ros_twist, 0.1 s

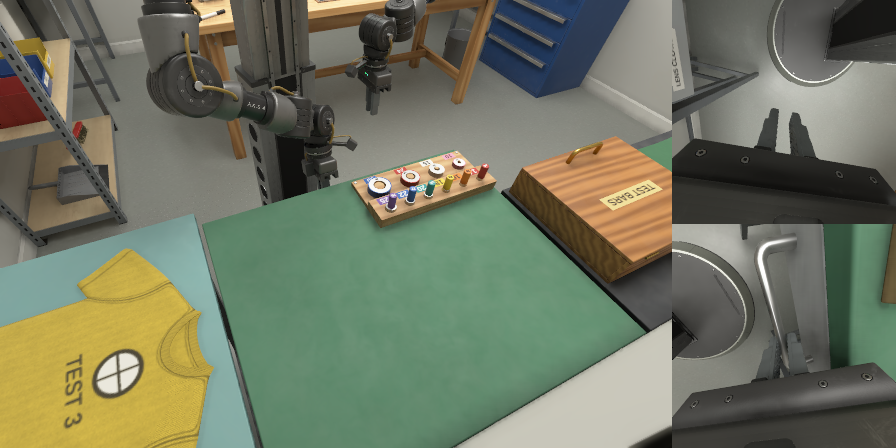R 277 -82 730, 30 -5 -95, 94 -16 31, 12. L 131 178 832, 6 -1 -100, -98 17 -6, 17. Base. Camera 833 -448 1406, -52 38 -76, 56 82 2

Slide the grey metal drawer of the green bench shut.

right_twist: {linear: {x: 0.000, y: 0.000, z: 0.000}, angular: {x: 0.00, y: 0.00, z: 0.00}}
right_gripper: {position: 0.008}
left_twist: {linear: {x: 0.000, y: 0.000, z: 0.000}, angular: {x: 0.00, y: 0.00, z: 0.00}}
left_gripper: {position: 0.017}
cmd_vel: {linear: {x: 0.000, y: 0.000}, angular: {z: 0.00}}
